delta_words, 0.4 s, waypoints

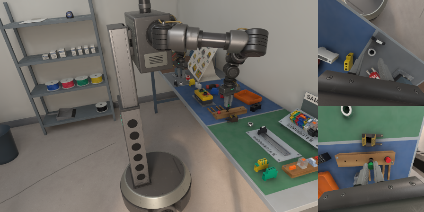R 358 622 1098, 0 100 1, -91 0 -42, 15. L 131 622 1610, 0 100 0, -57 0 82, 41. Base. Camera 698, -4 48 88, 100 8 0

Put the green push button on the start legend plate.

R left 24 up 54 away 51 tipaway 0 close 15 L right 0 B500500500
